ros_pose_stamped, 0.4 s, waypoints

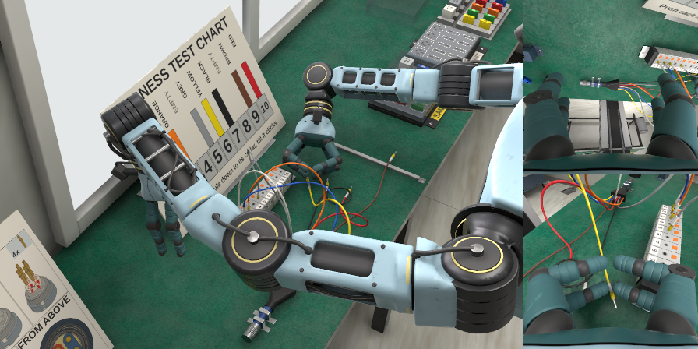R 486 -135 40, -35 81 -47, 91 41 4, 4, tips 19 -10 109, 19 10 109, -19 10 109, -19 -10 109. L 561 182 172, -31 -14 -94, 21 -97 8, 112, tips 19 66 131, 19 -66 131, -19 -66 131, -19 66 131. Base. Camera 16 854 1121, 36 -61 -70, -85 -52 1
right_pose: {position: {x: 0.4858, y: -0.1350, z: 0.0396}, orientation: {x: -0.456, y: -0.725, z: -0.294, w: 0.424}}
right_gripper: {position: 0.0039}
right_thumb: {thumb_x: 0.0186, thumb_y: -0.0100, thumb_z: 0.1088}
right_index: {index_x: 0.0186, index_y: 0.0102, index_z: 0.1090}
right_middle: {middle_x: -0.0186, middle_y: 0.0102, middle_z: 0.1090}
right_ring: {ring_x: -0.0186, ring_y: -0.0101, ring_z: 0.1094}
left_pose: {position: {x: 0.5606, y: 0.1822, z: 0.1723}, orientation: {x: 0.981, y: 0.097, z: -0.161, w: 0.057}}
left_gripper: {position: 0.1117}
left_thumb: {thumb_x: 0.0186, thumb_y: 0.0661, thumb_z: 0.1311}
left_index: {index_x: 0.0186, index_y: -0.0661, index_z: 0.1311}
left_middle: {middle_x: -0.0186, middle_y: -0.0661, middle_z: 0.1310}
left_ring: {ring_x: -0.0186, ring_y: 0.0661, ring_z: 0.1311}
base: {forward: 0.0000, left: 0.0000, turn_left: 0.000}

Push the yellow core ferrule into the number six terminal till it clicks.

right_pose: {position: {x: 0.4848, y: -0.1368, z: 0.0172}, orientation: {x: -0.460, y: -0.730, z: -0.283, w: 0.419}}
right_thumb: {thumb_x: 0.0186, thumb_y: -0.0108, thumb_z: 0.1089}
right_index: {index_x: 0.0186, index_y: 0.0107, index_z: 0.1092}
right_middle: {middle_x: -0.0186, middle_y: 0.0101, middle_z: 0.1091}
right_ring: {ring_x: -0.0186, ring_y: -0.0102, ring_z: 0.1093}
left_pose: {position: {x: 0.5603, y: 0.1822, z: 0.1725}, orientation: {x: 0.981, y: 0.097, z: -0.161, w: 0.057}}
base: {forward: -0.0001, left: -0.0001, turn_left: 0.000}
